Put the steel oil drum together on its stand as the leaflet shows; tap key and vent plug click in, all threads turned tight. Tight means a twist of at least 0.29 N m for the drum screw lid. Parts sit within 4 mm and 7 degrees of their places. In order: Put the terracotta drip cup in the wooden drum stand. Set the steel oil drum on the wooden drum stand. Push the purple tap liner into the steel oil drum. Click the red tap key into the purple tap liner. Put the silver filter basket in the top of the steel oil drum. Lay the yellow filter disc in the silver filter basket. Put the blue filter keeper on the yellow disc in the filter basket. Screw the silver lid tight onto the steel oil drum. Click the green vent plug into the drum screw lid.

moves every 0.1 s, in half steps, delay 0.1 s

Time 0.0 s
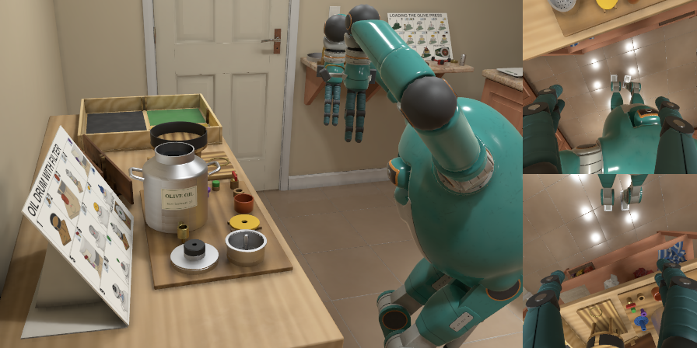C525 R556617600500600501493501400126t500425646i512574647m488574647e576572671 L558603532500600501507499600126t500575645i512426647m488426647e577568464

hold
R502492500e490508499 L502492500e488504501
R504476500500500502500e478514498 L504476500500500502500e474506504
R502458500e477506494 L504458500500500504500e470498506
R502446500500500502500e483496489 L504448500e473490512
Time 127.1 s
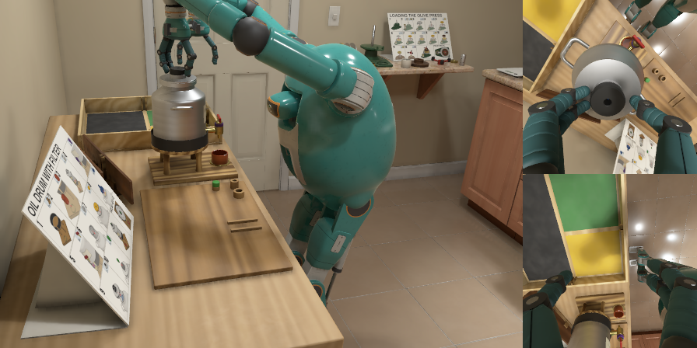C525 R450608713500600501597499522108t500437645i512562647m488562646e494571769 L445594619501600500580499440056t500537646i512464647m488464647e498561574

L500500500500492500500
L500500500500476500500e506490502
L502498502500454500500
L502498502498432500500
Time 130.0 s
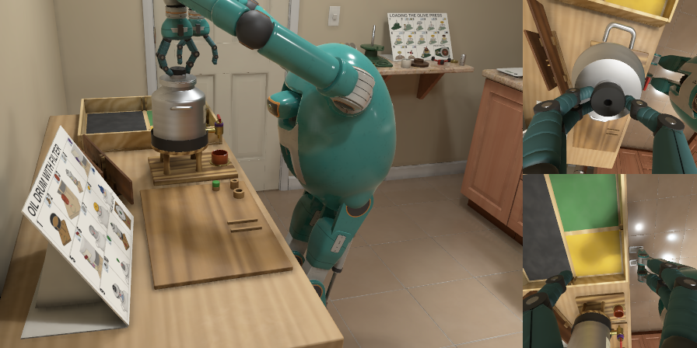C525 R450608713500600501597499522108t500437645i512562647m488562646e494570769 L445595620501600501592499538037t500526645i512471646m488472646e500557574

hold
hold
hold
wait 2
L500500498500496500500t500461479i500534487m500532487
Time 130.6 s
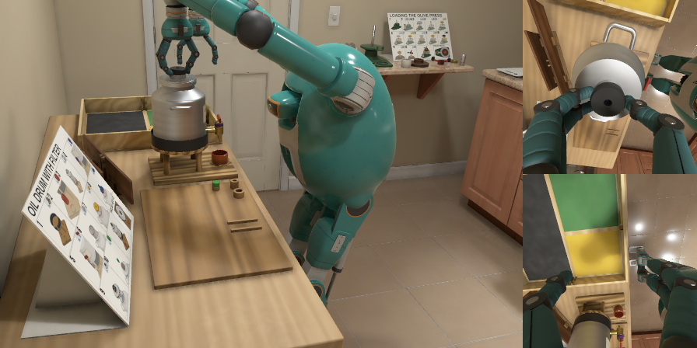C525 R450608713500600501597499522108t500437645i512562647m488562646e494570769 L445595620501600500591499541037t500526645i512471646m488472646e500557574

L500498498500492500500
L500498498500492498500t500460477i500535486m500534486
L500498500500492498500
hold
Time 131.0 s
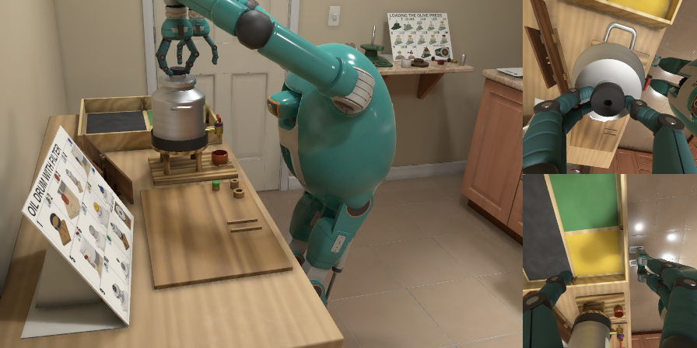C525 R450608713500600501597499522108t500437645i512562647m488562646e494570769 L445595620501600500589499545037t500526645i512471646m488472646e500557575

hold
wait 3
L502496502t500462480i500534487m500532487
Lt500467484i500529490m500528490
Lt500471488i500526492m500525492
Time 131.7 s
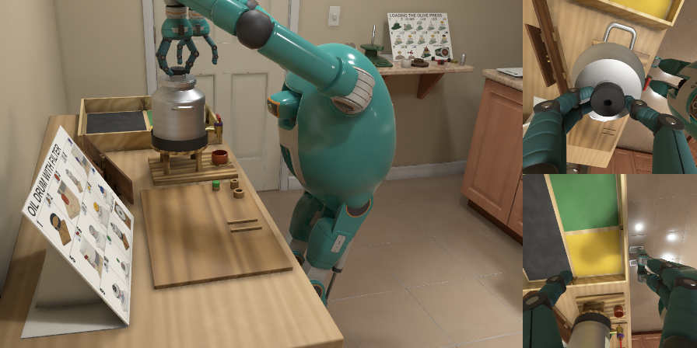C525 R450608713500600501597499522108t500437645i512562647m488562646e494570769 L445595620501600500588499547037t500526645i512471646m488472646e500557575

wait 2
L502498500502506500500
L502498500502510500500
L500498500500512500500t500468486i500528491m500526491
L500498500500512500500t500464482i500531489m500529489
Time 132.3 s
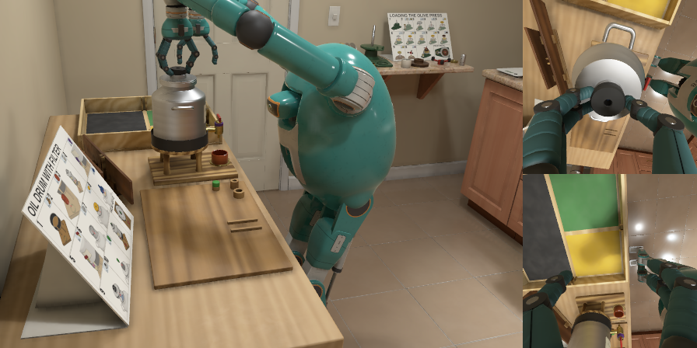C525 R450608713500600501597500522108t500437645i512562647m488562646e494570769 L445595620501600501590499543038t500526645i512471646m488472646e500557574

L500498500500514500500t500461479i500534487m500532487
L500498500500514498500t500459478i500535486m500534486
L500498500500514498500t500459477
L500500500500500500500
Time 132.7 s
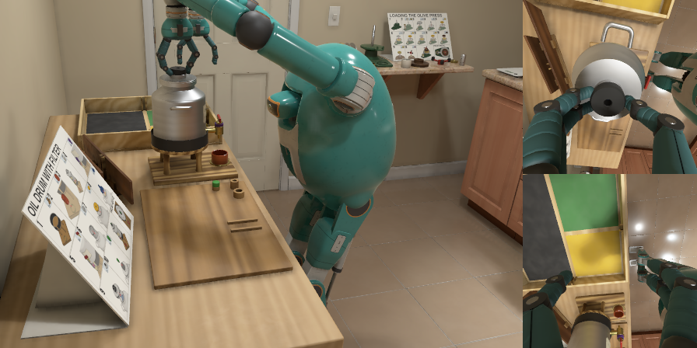C525 R450608713500600501597499522108t500437645i512562647m488562646e494570769 L445595620501600500593499536037t500526645i512471646m488473646e500558575

hold
hold
hold
hold
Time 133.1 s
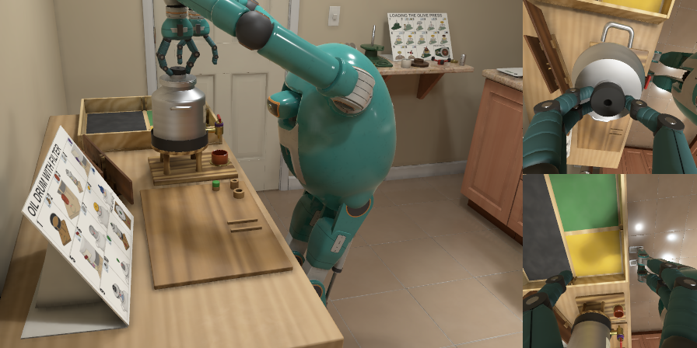C525 R450608713500600501597499522108t500437645i512562647m488562646e494570769 L445595620501600500593499537037t500526645i512471646m488473646e500558574

hold
L500500500500496500500
L500498500500492500500
L500498500500490500500
L500500500500490500500t500463481i500532488m500531488
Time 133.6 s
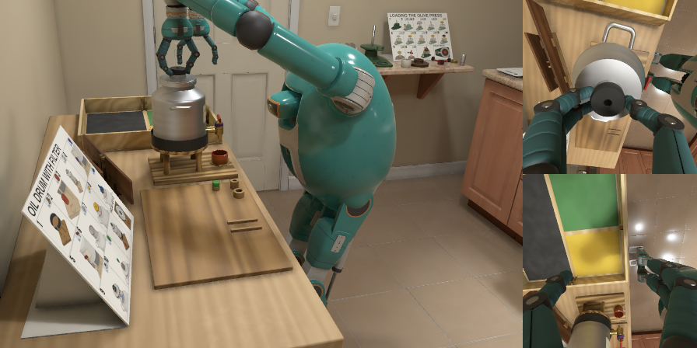C525 R450608713500600501597499522108t500437645i512562647m488562646e494570769 L445595620500600500591500541037t500526645i512471646m488472646e500557574

L500498500500492498500t500460478i500535486m500534486
hold
hold
hold
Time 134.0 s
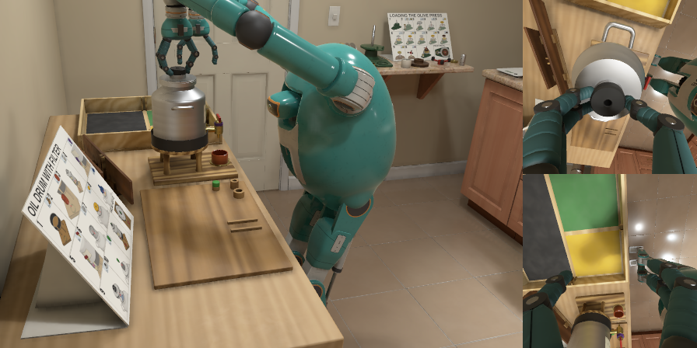C525 R450608713500600501597499522108t500437645i512562647m488562646e494570769 L445595620501600500590499544037t500526645i512471646m488472646e500557575

L500498500500500500500t500468486i500528491m500526491
L500498500500502500500t500488497i500510498m500509498
Lt500501500i500499500m500499500
L502498500502498500500t500502500i500498500m500498500
Lt500503500i500497500m500497500
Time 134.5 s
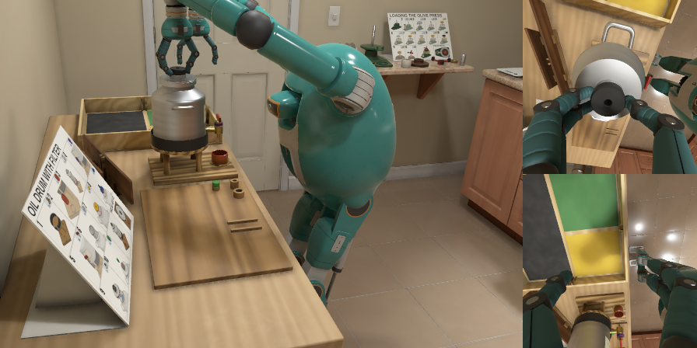C525 R450608713500600501597499522108t500437645i512562647m488562646e494570769 L445595620501600500590499544041t500528645i512469647m488471646e500557575

L500500500t500503500i500497500m500497500
Lt500509500i500493500m500492500
Lm500494500
Li500497500
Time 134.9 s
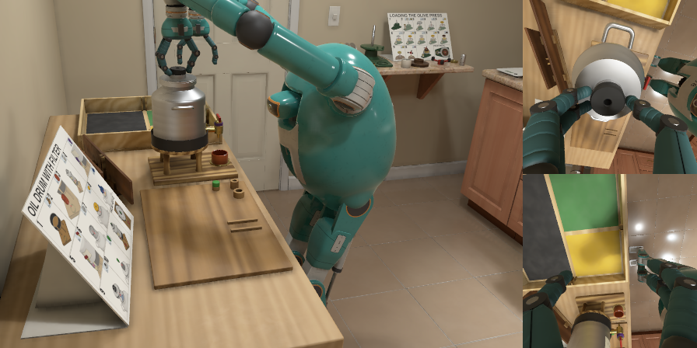C525 R450608713500600501597499522108t500437645i512562647m488562646e494570769 L445594620501600501590499544049t500532645i512465647m488467646e500557575

Lm500499500
L500502500i500501500
hold
hold
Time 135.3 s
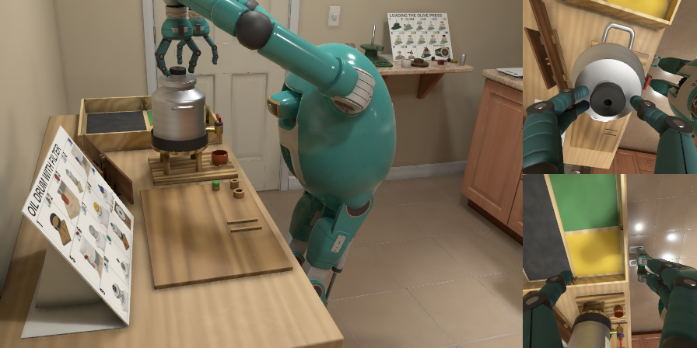C525 R450608713500600501597499522108t500437645i512562647m488562646e494570769 L445595620501600500590499544058t500538645i512462647m488463646e500557575

L500500498
hold
hold
L502472500500502500500
L505448494500504500500t500496500i500504500m500504500e515468517
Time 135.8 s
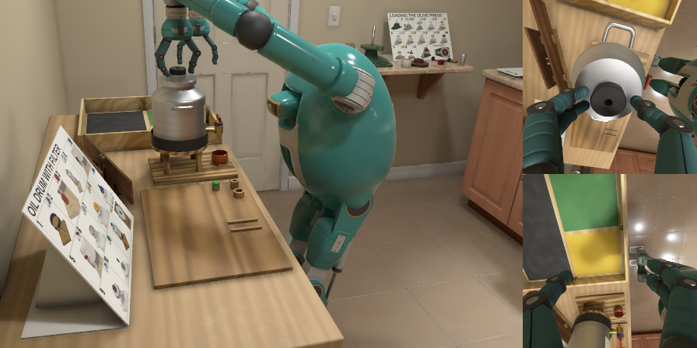C525 R450608713500600501597499522108t500437645i512562647m488562646e494570769 L445595620501600500590499544058t500538645i512463647m488463646e500557574

L526444470498510500500t500488500i500512500m500512500e535456485
L549458442500516500500t500488500i500512500m500512500e545462440
L562484423500520500500t500495499i500504499m500504499e549484408
L565502416500522500500t500481494i500515496m500514496e552498399
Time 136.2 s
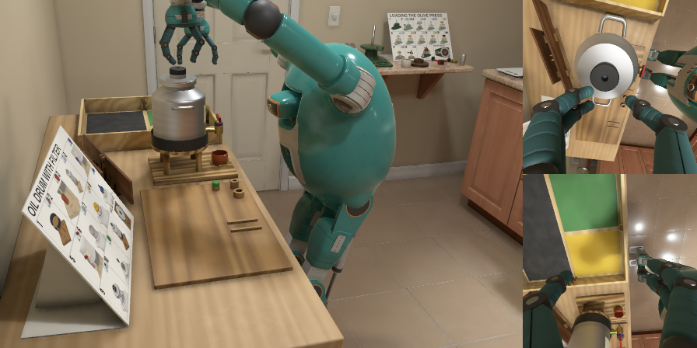C525 R450608713500600501597499522108t500437645i512562647m488562646e494570769 L451585614501600500593499538040t500529645i512472647m488472647e506550570

L564524421500522498500t500496499i500504499m500503499e549510406
L560536427500522498500t500483495i500514497m500514497
L553558436500522498500t500507503i500496502m500496502
L544574444500524498500
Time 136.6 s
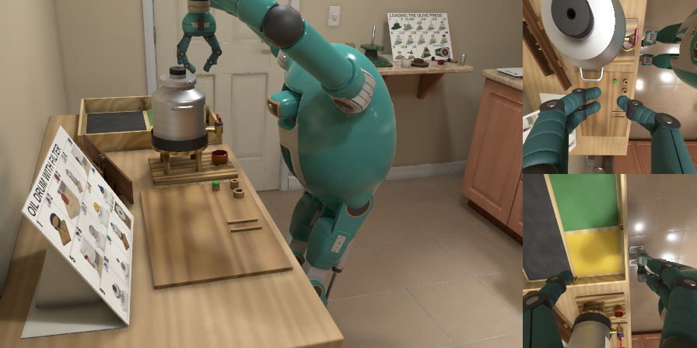C525 R450608713500600501597499522108t500437645i512562647m488562646e494570769 L465589596500600500598500522019t500517642i512481645m488481644e518552549

L534588455500524498500
L525596466500524500500m500497501e528540450
L520600474500524500500
L516602481500524500500
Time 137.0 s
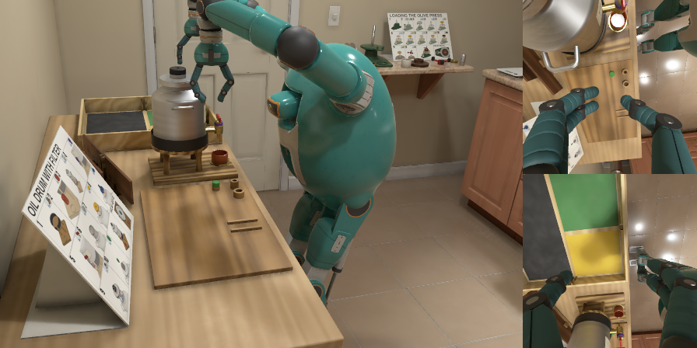C525 R450608713500600501597499522108t500437645i512562647m488562646e494570769 L473607586500600500600500504031t500524645i512477646m488476646e525561535

L513604485500522500500
L509604487500522500500
L505604490500522500500
L505604494500522500500
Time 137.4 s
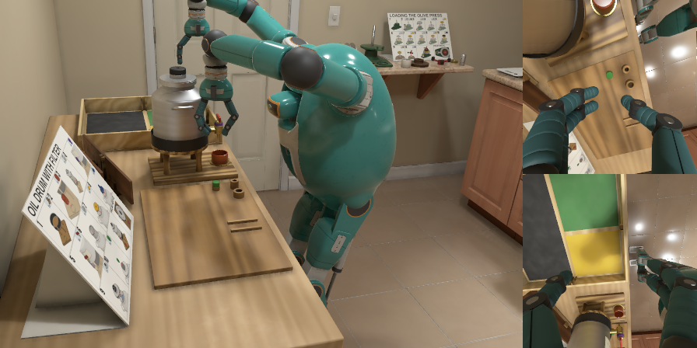C525 R450608713500600501597500522108t500437645i512562647m488562646e494570769 L476630583500600499599500486031t500524645i512476646m488476647e527571528

L504600496500520500500
L502592498500516500500
L500572498500512500500
L500550500500508500500
